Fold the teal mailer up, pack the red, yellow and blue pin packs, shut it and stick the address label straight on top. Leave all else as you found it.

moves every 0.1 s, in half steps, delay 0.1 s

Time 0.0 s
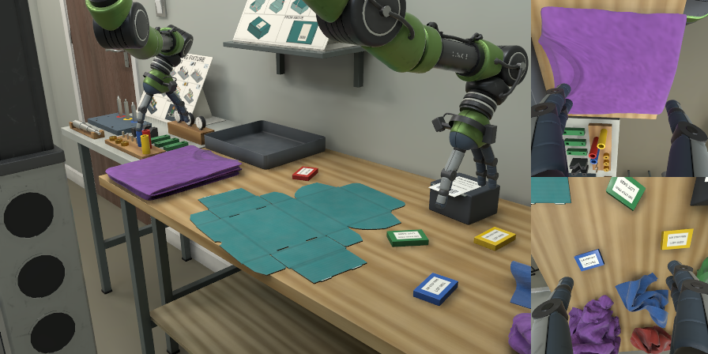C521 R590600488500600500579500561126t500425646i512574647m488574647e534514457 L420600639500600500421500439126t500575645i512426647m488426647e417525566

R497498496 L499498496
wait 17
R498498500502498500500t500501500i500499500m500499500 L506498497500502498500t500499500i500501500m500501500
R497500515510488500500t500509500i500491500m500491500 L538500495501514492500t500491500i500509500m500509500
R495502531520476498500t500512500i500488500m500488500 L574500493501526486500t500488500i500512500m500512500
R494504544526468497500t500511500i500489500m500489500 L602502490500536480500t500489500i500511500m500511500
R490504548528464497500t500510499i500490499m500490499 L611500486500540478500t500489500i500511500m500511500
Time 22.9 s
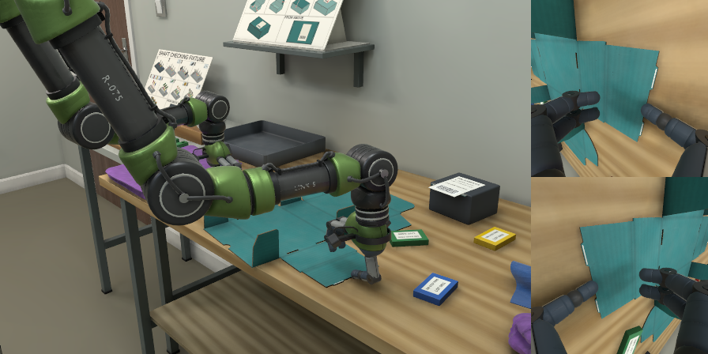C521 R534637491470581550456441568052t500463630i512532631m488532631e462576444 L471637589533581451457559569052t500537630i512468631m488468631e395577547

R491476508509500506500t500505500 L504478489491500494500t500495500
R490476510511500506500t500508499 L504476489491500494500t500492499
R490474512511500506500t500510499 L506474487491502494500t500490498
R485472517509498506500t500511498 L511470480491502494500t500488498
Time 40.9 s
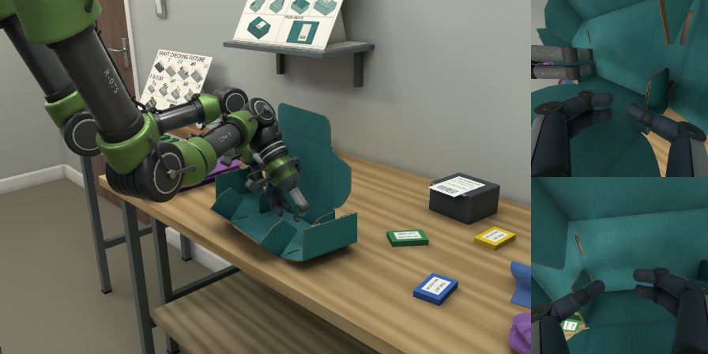C521 R509630528516598511446500584031t500475629i512523631m488524631e447575463 L501623561553568450477569569015t500516629i512484630m488484630e398577539

R494480468499502494500t500507497i500494498m500495498
R494480467497502494500t500503500i500497500m500497500
R494480467497502494500t500504498i500496499m500497499 Lt500513505
R494480467t500509495i500493497m500493497
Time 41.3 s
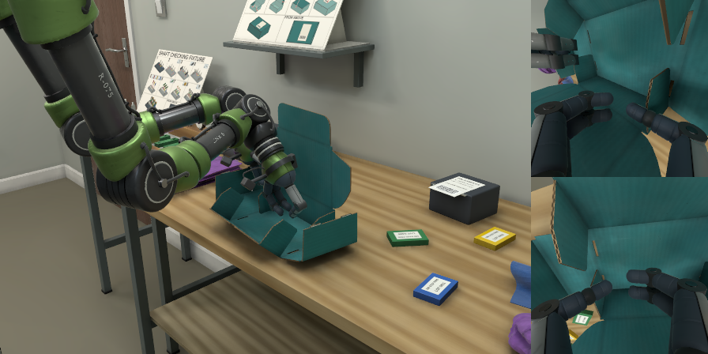C521 R508625522520597509447503585016t500483628i512516630m488517630e443578458 L501623561553568450477569569016t500517629i512484630m488484630e398577539

R496480466497502494500t500501500i500499500m500499500
R496480466497502494500t500504499i500496499m500496499 Lt500513506
R496480466497502494500t500497504i500502502m500501502
R496482466497500494500
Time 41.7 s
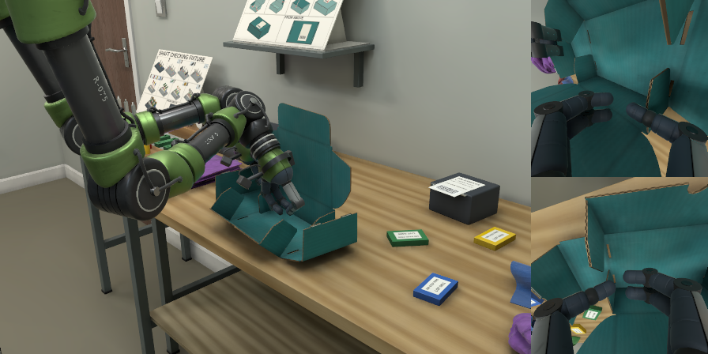C521 R507622516523597508448506585008t500487627i512512629m488513629e441579453 L501623561553568450477569569016t500517629i512484630m488484630e398577539

R496482466497500492500
R496484466497502492500
R496484466497502492500t500499500
R496486464497502492500 Lt500513505
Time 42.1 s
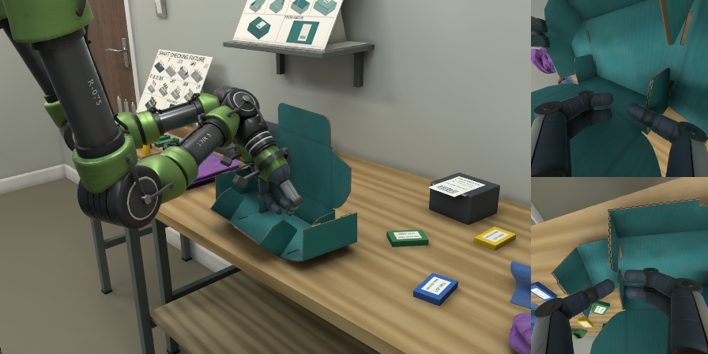C521 R506619510528596506449509586012t500485629i512514630m488515630e438581449 L501623561553568450477568569016t500517629i512484630m488484630e398577539

R497492462496502491500
R497496462496502489500
R500506464494504489500
R498514468494504489500
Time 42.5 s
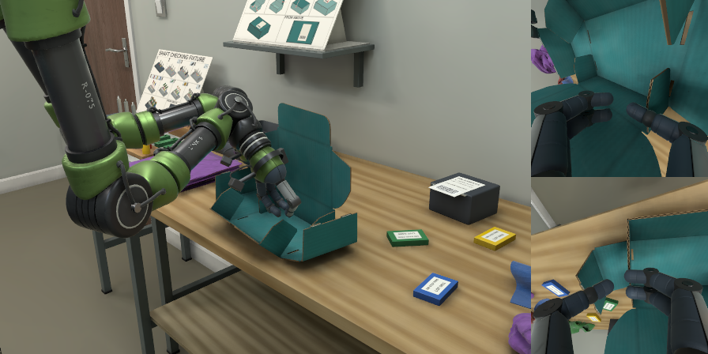C521 R506617504533594504450513586013t500484629i512514630m488515630e436582445 L501623561553568450477568569016t500517629i512484630m488484630e398577539

R500518476494502491500
hold
hold
hold
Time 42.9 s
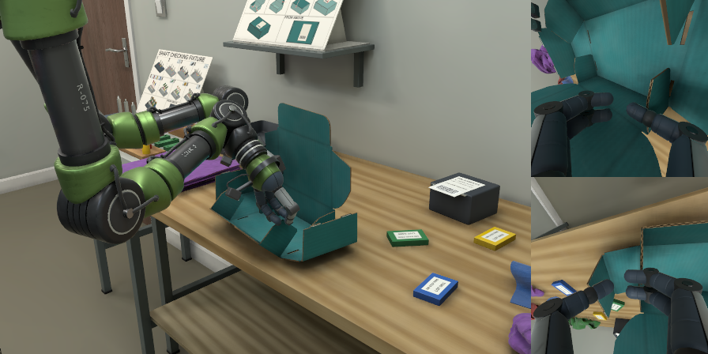C521 R506620500537593501452518586013t500484629i512514630m488515630e434582441 L501623561553568450477568569016t500517629i512484630m488484630e398577539

hold
hold
hold
R502502502
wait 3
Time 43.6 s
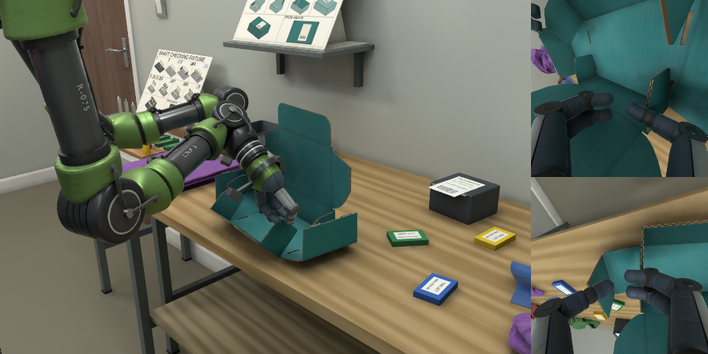C521 R506620500537593501452518586013t500484629i512514630m488515630e434582441 L501623561553568450477568569016t500517629i512484630m488484630e398577539

R505504503
R507508507
R512512508
R512512508
R518510511499500504500
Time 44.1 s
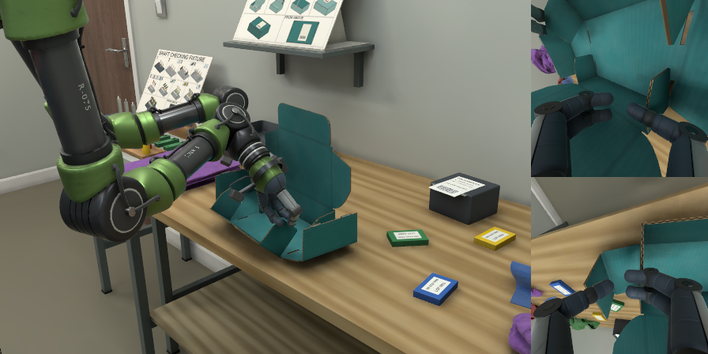C521 R508621501537593501452518586013t500484629i512514630m488515630e434582442 L501623561553568450477568569016t500517629i512484630m488484630e398577539

R525510516495500509500
R530512519492500512500
R532514521490500514500i500503502
R532516521488500514500i500504503
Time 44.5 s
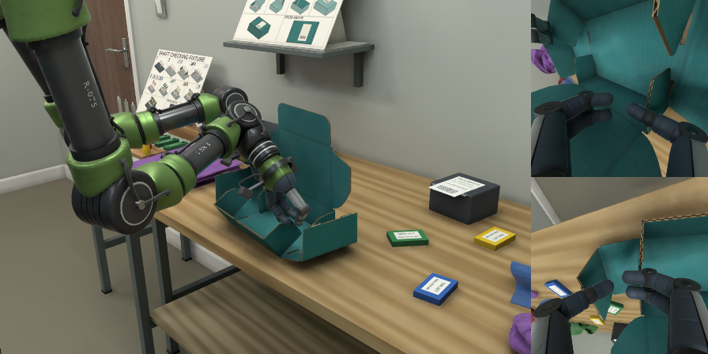C521 R512622504531595498451518585011t500484629i512512628m488515630e439581449 L501623561553568450477568569017t500518630i512484630m488484630e398577539

R532518521488500514500i500505504
R532520519488500514500i500506504
R529522517490500514500i500506504
R525526516495500517500i500506504
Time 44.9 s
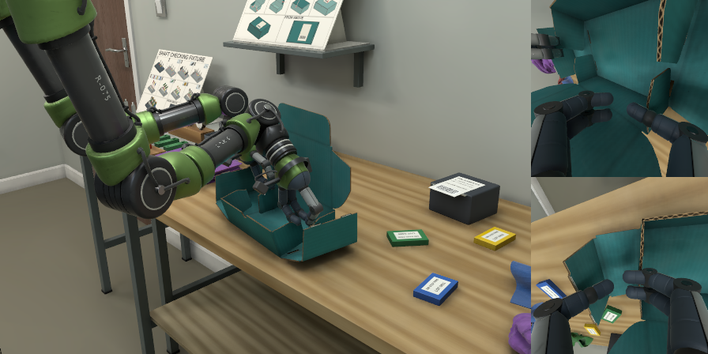C521 R517624507524597493450519584012t500484629i512513629m488515630e444578455 L501623561553568450477568569017t500518629i512484630m488484630e398577539

R523528514499500518500i500506504
R522532512505498519500i500505504
R518532511509498519500i500505504
R511528506509498515500
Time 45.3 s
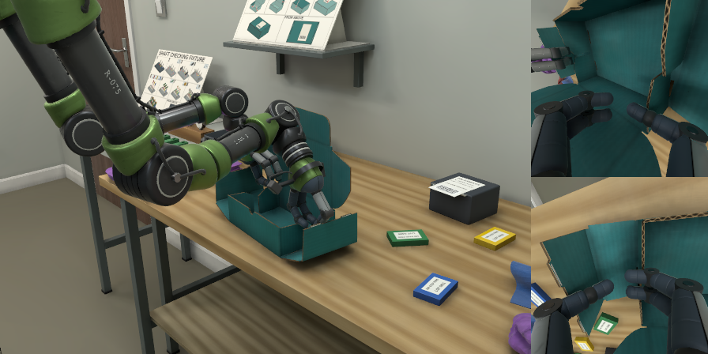C521 R521629510512599495448511584013t500484629i512515631m488515630e452575461 L501623561553568450477568569017t500518629i512484630m488484630e398577539

R505522503
R500518500
hold
Rm500501502
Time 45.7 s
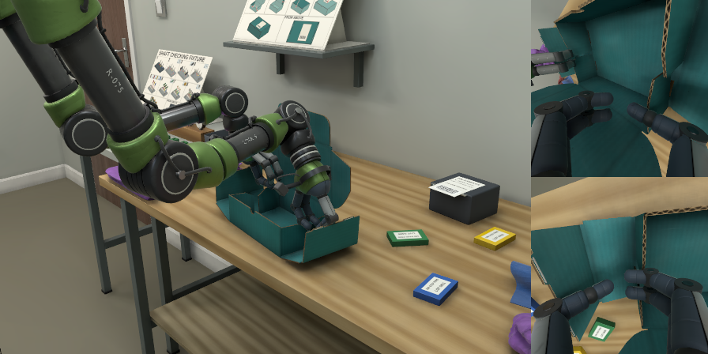C521 R522630511508600498447506584012t500484629i512514630m488514629e453574461 L501623561553568450478568569017t500518630i512484630m488484630e398577539

Lt500511505
hold
Ri500505504
Rm500502503 L500498498
L500464498
L490444502504498501500i500499500m500499500
L471440509517494505500t500502500
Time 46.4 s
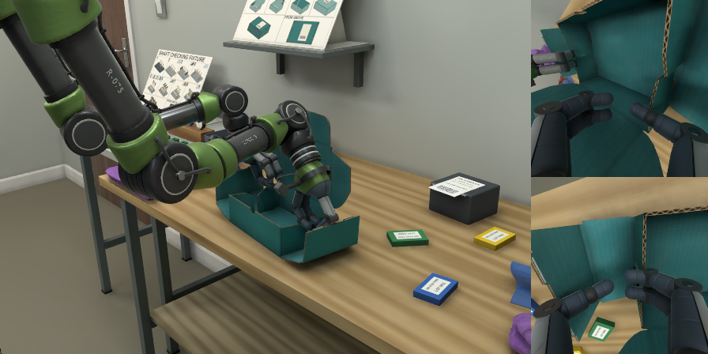C521 R522630511508600498446506584012t500484629i512514630m488513629e453575461 L500621560553568450477569569024t500525633i512484630m488484630e398577539

Ri500505504m500504504 L452444517530490511500t500495496i500497500m500497500
Rm500505505 L448440526537488514500t500493496
Rm500506505 L454428539539486515500t500501496i500497499m500497499
Ri500505503m500506505 L464418551540486519500t500500498i500496500m500496500
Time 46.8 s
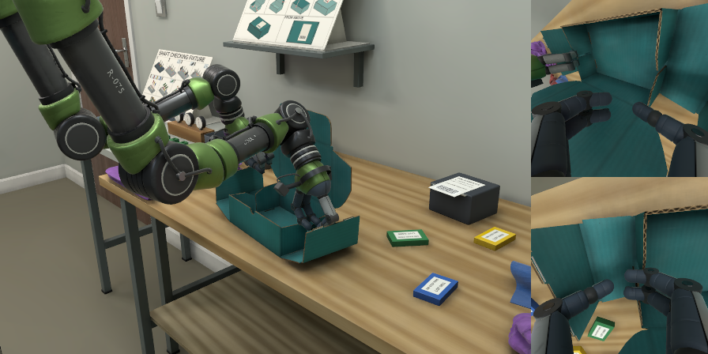C521 R522629511508600498447506584012t500484629i512515632m488512629e453575461 L493610564551579466469554578025t500523631i512481631m488481631e394579536

Rm500507505 L474420557538486522500t500505499i500492500m500492500
L480430560535486526500
Ri500504502m500508505 L485468553530486529500t500507500i500491500m500491500
L489522539524488532500t500508502i500491502m500491502
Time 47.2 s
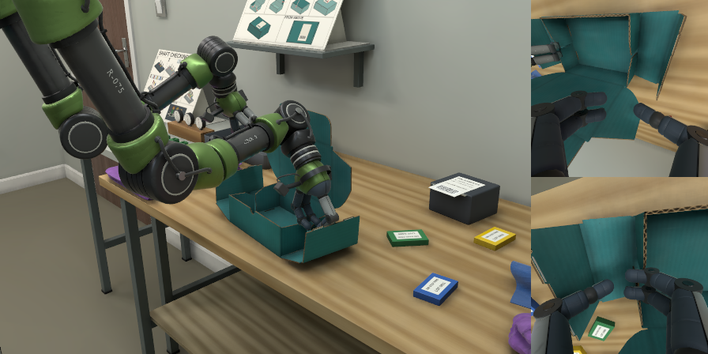C521 R522629511508600498447506584012t500484629i512515632m488512629e453575461 L488598573544589486459534584035t500527629i512475630m488475630e398578536

Rm500508505 L491572516518492531500t500507503i500493503m500493503
Ri500502501 L489604496513494526500t500510511i500489511m500489511
Rm500508506 L489620482508498521500t500506507i500494507m500494507
Ri500501501m500508506 L487626474503498516500t500510511i500493510m500493510
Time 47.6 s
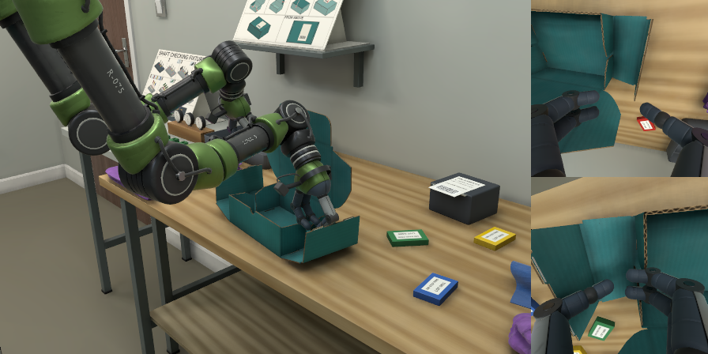C521 R522629511508600498447506584014t500484629i512517632m488514630e453575461 L486609578526596499449515585059t500538636i512463638m488463638e401577536

L487626470502500512500t500505507i500495507m500495507
Ri500500501 L486626468500500512500t500510505i500491505m500491505
L487602472t500517503i500484503m500484503
L491562483t500516501i500485501m500485501
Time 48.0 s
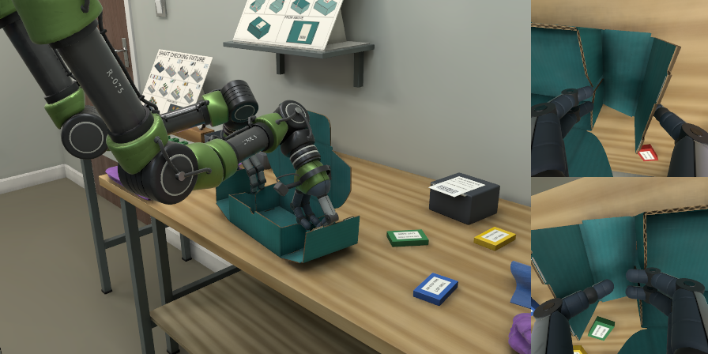C521 R522629511508600498447506584014t500484629i512516631m488515631e453575461 L483631573518598500448509585078t500548645i512453646m488453646e399578533

Ri500500501 Lt500510500i500488500
L500506498t500504500i500495500m500495500
R500518498 Lt500502500
hold
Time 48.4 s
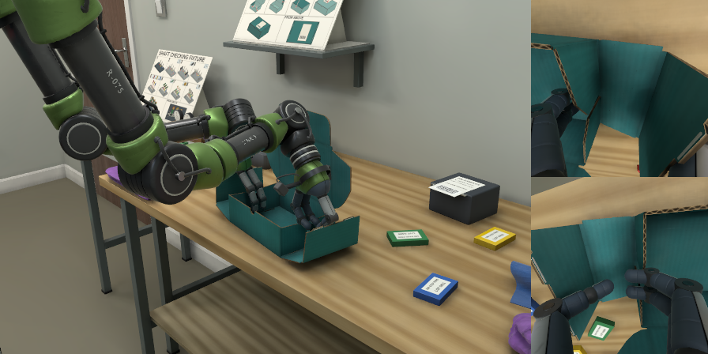C521 R522629511508600498446506584013t500484629i512515631m488515631e453575461 L482636571517598500448509585105t500562646i512440646m488440647e399578533

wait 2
Ri500501500 L502500500
L504502499
Ri500501501 Lt500499499
hold
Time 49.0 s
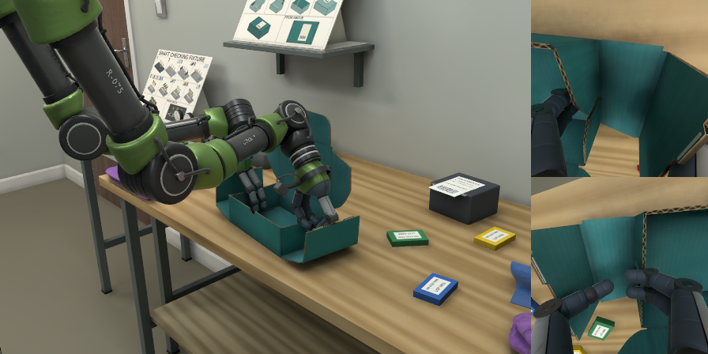C521 R522629511508600498446506584013t500484629i512514630m488515630e453575461 L483636571517598500448509585106t500563646i512439647m488439647e399578533

L502500500
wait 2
R500518498m500507506 L503502495500500502500t500500501
R500520498i500502502 L506504491t500501501i500499500m500499500
R499522496 L510506488
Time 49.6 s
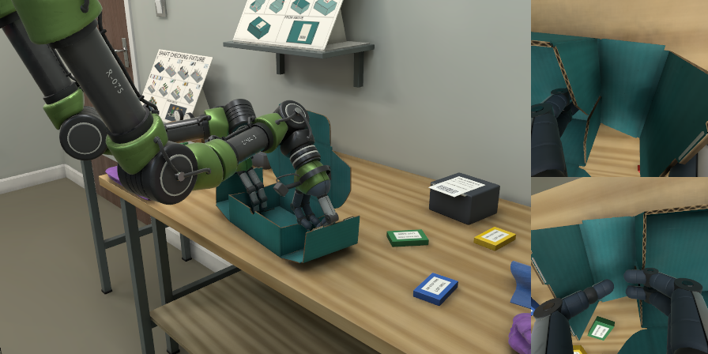C521 R522629511508600498446506584013t500484629i512514630m488515631e453575461 L483636571517598500448509585105t500562645i512439647m488439647e399578533

R499522496496502501500 L512504486t500499500i500501500m500501500
Rm500508506 L512494486500502498500t500494501i500504501m500504501
L509482484499502494500t500493501i500505501m500505501
L507472484500502490500t500493501i500505501m500505501
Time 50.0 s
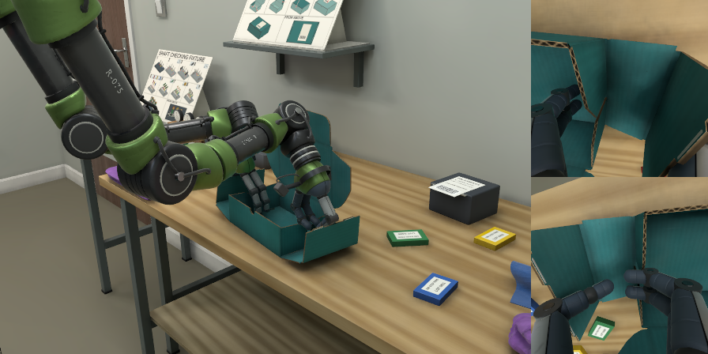C521 R522629511508600499447505584012t500484629i512514630m488514630e453575460 L485636569517598500448509585104t500561646i512441647m488441647e400577532

L509470482500502488500t500492501i500504500m500504500
Ri500502502 L510470478500502486500t500491501i500504500m500504500
Ri500503502 L512472476498502486500t500489501i500504500m500504500
R499522496m500509506 L512472476496502487500t500488501i500505500m500505500
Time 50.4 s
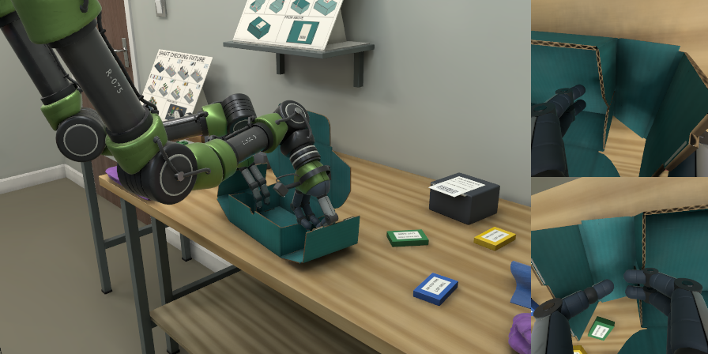C521 R522629511508600499447505584012t500484629i512514630m488514630e453575460 L486631567524597501449512585097t500559646i512445647m488445647e398578531

L514472475492504487500t500501499i500498499m500498499
L514472475486504488500
L512472476479506485500t500505499
Ri500503503 L507474482471508483500t500502500
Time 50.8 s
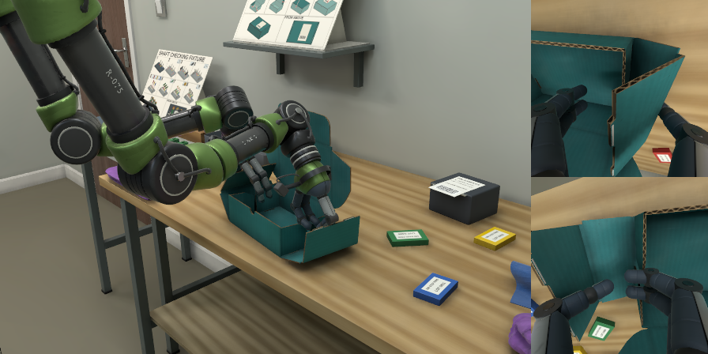C521 R522629511508600499447505585013t500484629i512514630m488515631e453575460 L488626562532595494452521585095t500558645i512446647m488446647e395579531

L501476492466510480500
L498480500462512478500t500499501i500499500
L496482503460512479500t500497501
Rm500508506 L495484505458510479500
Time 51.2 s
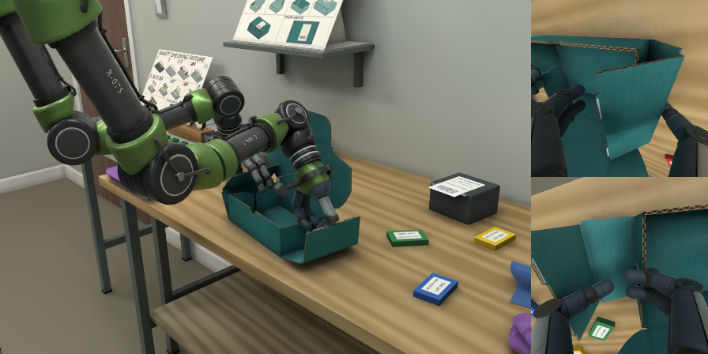C521 R522629511508600499447505585013t500484629i512515630m488515631e453575460 L489622560540588477460540582099t500561645i512445647m488445646e392580532

L495484505458510479500t500495501
L495486507458510479500
L497488507458510479500t500497500i500501500m500501500
L497492509460508481500t500495501i500504501m500504501
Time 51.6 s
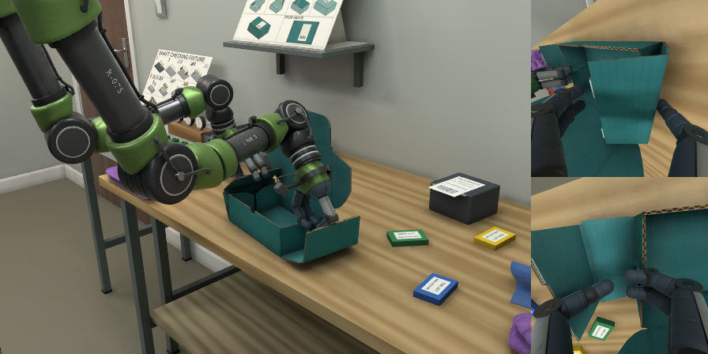C521 R522629511508600499447505585013t500484629i512515631m488515631e453575460 L487619561549572451473566570098t500559645i512444647m488445646e390580536

L497494509462508482500t500494501i500505501m500505501
Ri500502503m500507506 L497498509469506485500
L497500509474506488500t500494501i500504500m500504500
L497502507480504491500t500495500
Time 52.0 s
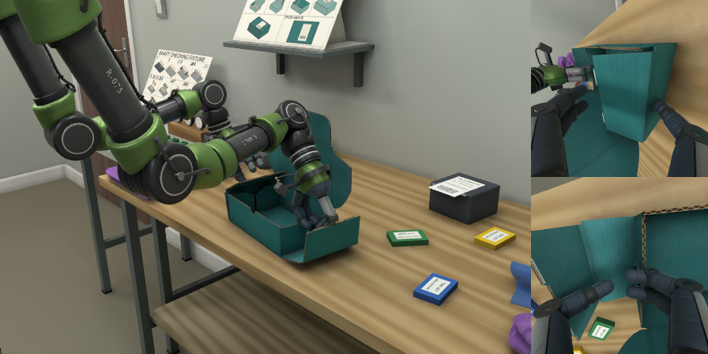C521 R522629511508600499447505585013t500484629i512515631m488515631e453575460 L487617562553556436482581556091t500556646i512448647m488449647e390580539

L499502506484502493500t500495500i500503500m500503500
L501504504487502494500t500495500i500503500m500503500
Ri500503502 L500504502489502496500t500495500i500504500m500504500
L500506502489502496500t500495500m500504500
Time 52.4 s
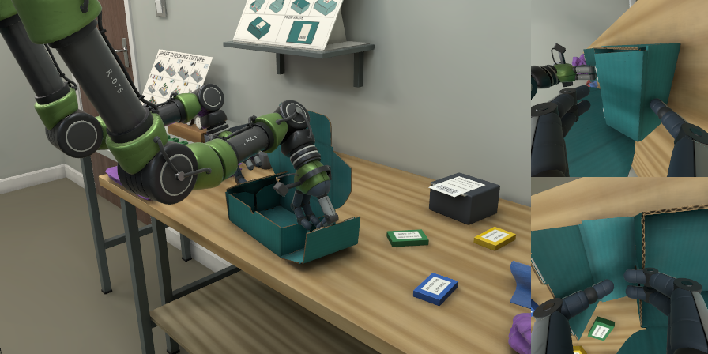C521 R522629511508600499447505585013t500484629i512514631m488514631e453575460 L486617563554546430487587548084t500552646i512452647m488452647e391579541

L500506502491502495500t500495500i500504500m500504500
L502506500493502497500t500494500i500504500m500504500
L504506497t500494500i500504499m500504499
L505508495t500494500i500504499m500504499
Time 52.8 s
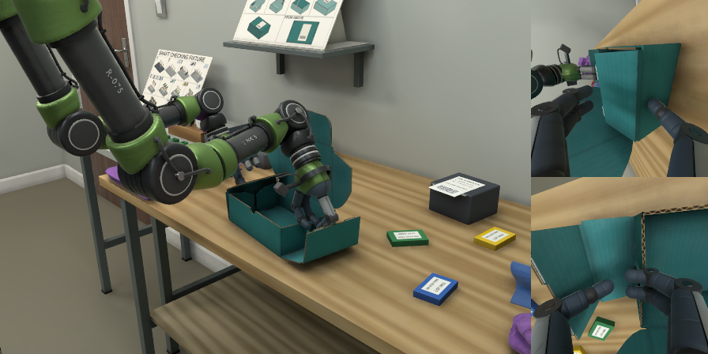C521 R522629511508600499447505585013t500484629i512514631m488514631e453575460 L486618564554541426490590543074t500547646i512456647m488457647e391579543

L505508493t500494500i500504499m500504498
L505508493t500493500i500504499m500504498
L505508493t500493499i500505498m500504497
L507510493498500500500t500493500i500504498m500504498
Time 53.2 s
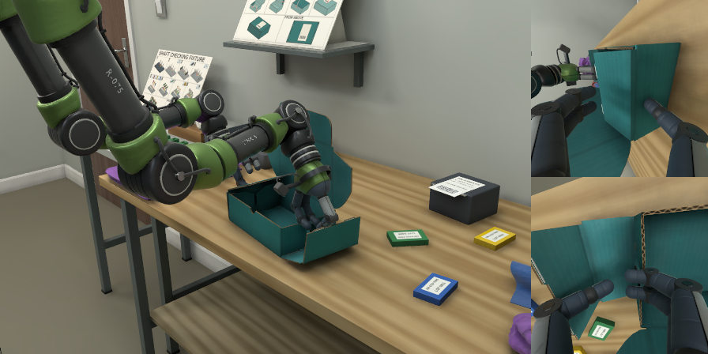C521 R522629511508600499447505585013t500484629i512515631m488514631e453575460 L486619563554541426490590543065t500543645i512461646m488462645e391579543

L507508493t500494499i500504498m500503498
L507508493t500493500i500503498m500503498
Ri500502501 L508508490t500493499i500503498m500503498
L508510488t500493499i500503498m500503498
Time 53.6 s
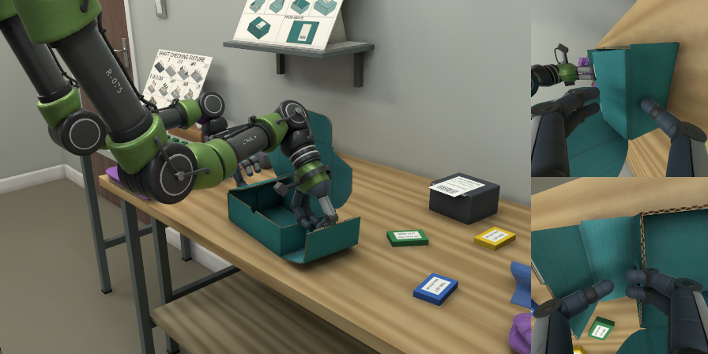C521 R522629511508600499447505585013t500484629i512515631m488514631e453575460 L487620563554541426490590542055t500538645i512466644m488466643e392578543

L510510488t500493498
Lt500493498i500502498m500502498
Lt500493498i500502498m500502498
Lt500494498i500503498m500503498
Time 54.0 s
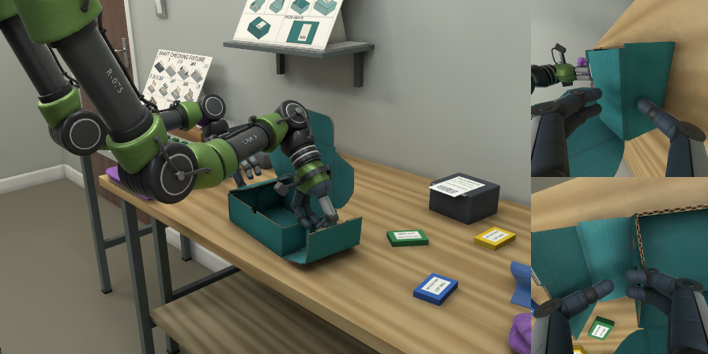C521 R522629511508600499447505585013t500484629i512515631m488514631e453575461 L487622563554541426490590542045t500532642i512470641m488470640e392578543

Rm500508505 Lt500494498i500503498m500503498
Lt500494498i500503498m500503498
L505500491t500495498i500503498m500503498
Lt500495497i500502498m500502498
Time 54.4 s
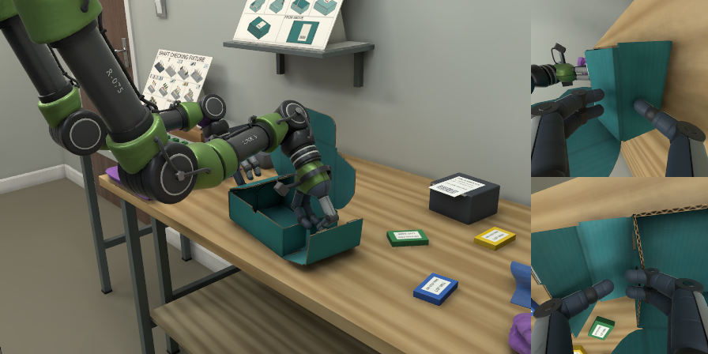C521 R522629511508600499447505585013t500484629i512515630m488514631e453575461 L488622563554541426490590542037t500527640i512473638m488473637e392578543

Lt500495497i500502498m500502498
Rm500508506 Lt500496497i500502498m500502498
Ri500501502 Lt500499498i500500498m500501498
Lt500513497i500491496m500491497
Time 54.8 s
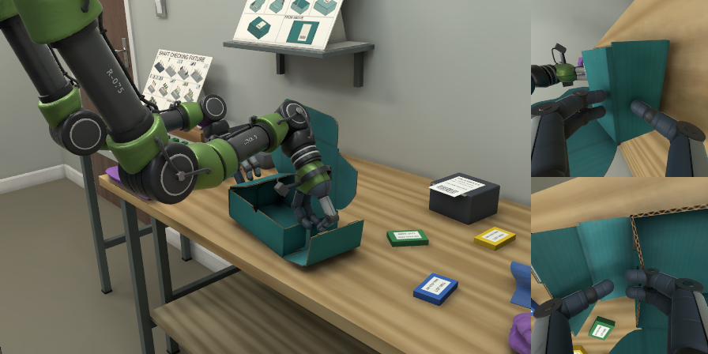C521 R522629511508600499447505585013t500484629i512515630m488514630e453575460 L488622562554540426490590542031t500523636i512475636m488476635e392578542

Lt500517498i500487500m500488501
Lt500516498i500490501
Rm500508506 Lt500508499
Lt500499500
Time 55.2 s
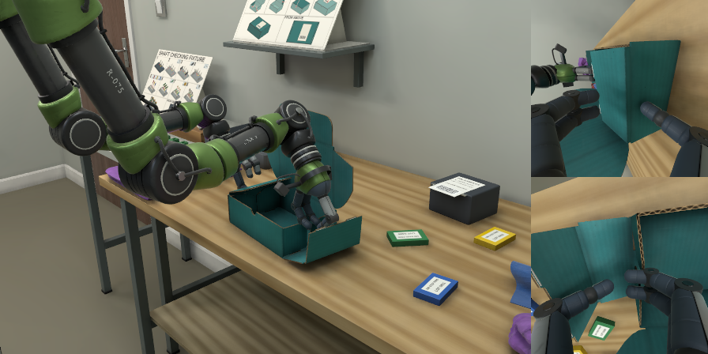C521 R522629511508600499447505585013t500484629i512514630m488515631e453575461 L488622562554540426490590542058t500540634i512465635m488465635e392578542

Ri500502503 L504502497509498505500
L507506495521496513500t500496500i500501499m500500499
L509508492532494521500
L510510490537492526500t500498499m500501499
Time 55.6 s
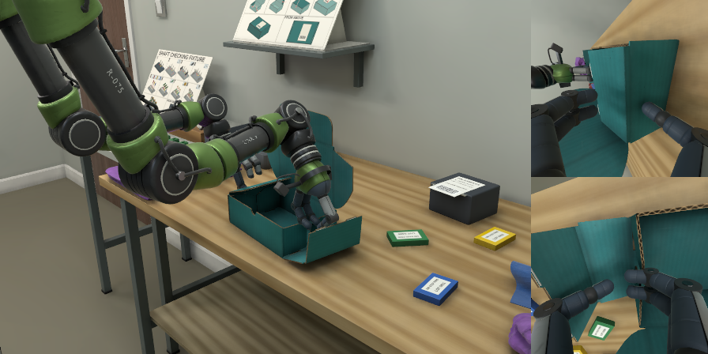C521 R522629511508600499447505585013t500484629i512514631m488515631e453575461 L488622562553545428488588546056t500538634i512464635m488464635e392579542

Rm500506505 L510510490539492526500
L510510490539492526500t500499499i500500499m500501499
L510510490539492526500t500499499
Ri500501501 L510512490539492526500i500501499m500501499
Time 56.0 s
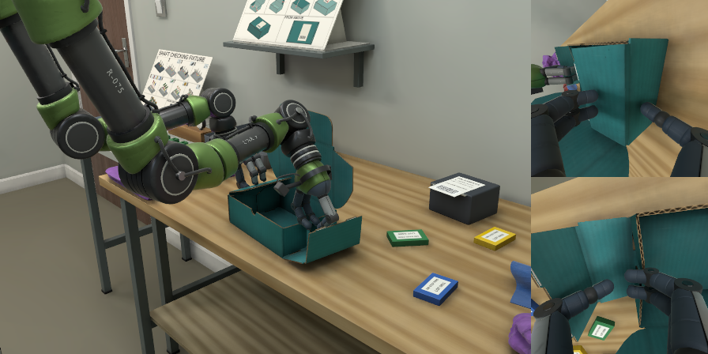C521 R522629511508600499447505585014t500484629i512515631m488516631e453575461 L490624561548567443473573563054t500536633i512465634m488465634e393579538

Rm500505505 L508514488541492523500t500498500m500501500
L506516489542490521500t500496499i500503500m500503500
L504518487542490519500
Rm500505505 L502518489541490515500i500503500m500502499
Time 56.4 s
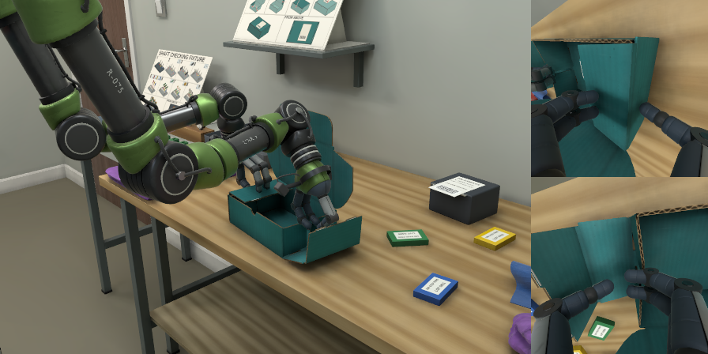C521 R522629511508600499447505585013t500484629i512514631m488515631e453575461 L491628559539586467459548578049t500533632i512467633m488467634e396579534

L498520490539492511500
L497520492536492508500t500499499i500501499m500501499
L497518492531492505500
L495518495525494502500t500499499
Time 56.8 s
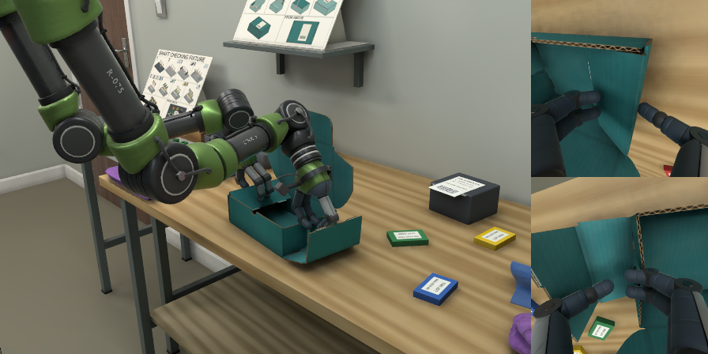C521 R522629511508600499447505585013t500484629i512514631m488514631e453575461 L490631559534594490452527584046t500531631i512469633m488469633e396579530

L495516497518496501500i500501499m500501499
Ri500502502 L494516499514498500500t500499499
L494514501512498498500
L494514501511498496500t500497498i500503498m500503498
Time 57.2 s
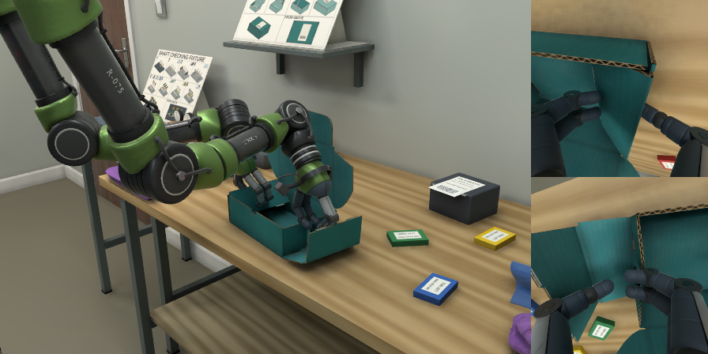C521 R522629511508600499447505585013t500484629i512514631m488514631e453575461 L490633558534594500450518585044t500531631i512469632m488470632e395579529

Rm500507505 L496512501509498496500t500497498
L494510501510498498500t500496498i500505498m500504498
L494508503508498499500t500497499
L494508503510498498500
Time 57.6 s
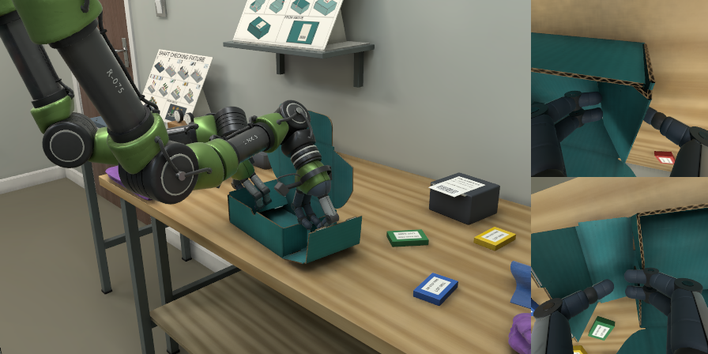C521 R522629511508600499447505585013t500484629i512514631m488514631e453575461 L489635559535593506449514585039t500528628i512471630m488473630e393580528

L496506503508498499500t500498500i500504500m500502500
L496506501508498499500
L496506501t500498500m500502500
L496506503502500498500i500504500
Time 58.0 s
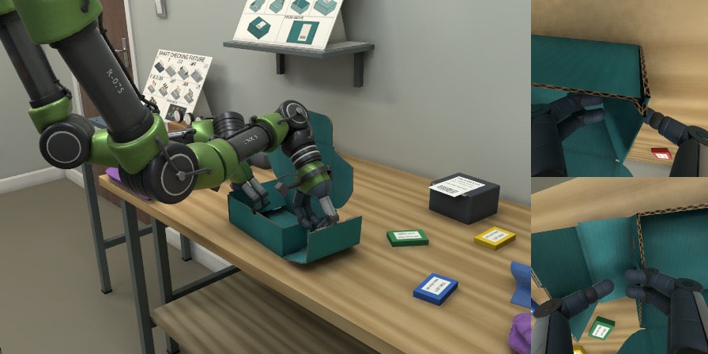C521 R522629511508600499447505585013t500484629i512514631m488514631e453575461 L488636559536593512448509585034t500525628i512474630m488475630e391580527

Lt500498500m500502500
L498502502498502498500
L498502502t500498500i500505499m500502500
Rm500507504 L498502502498502498500t500497500m500502500
